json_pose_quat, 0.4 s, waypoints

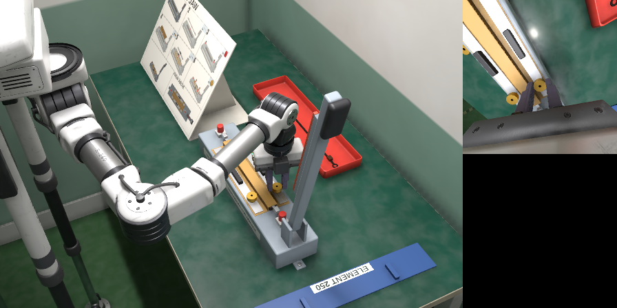R 678 -165 88, 0 0 -100, 99 -12 0, 24. Base. Camera 359 -1028 1055, 17 71 -69, 96 -27 -3
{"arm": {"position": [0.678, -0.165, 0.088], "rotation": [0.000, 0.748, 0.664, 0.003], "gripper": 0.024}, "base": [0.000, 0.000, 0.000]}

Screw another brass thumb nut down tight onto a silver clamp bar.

{"arm": {"rotation": [0.001, 0.755, 0.656, 0.003], "gripper": 0.039}}
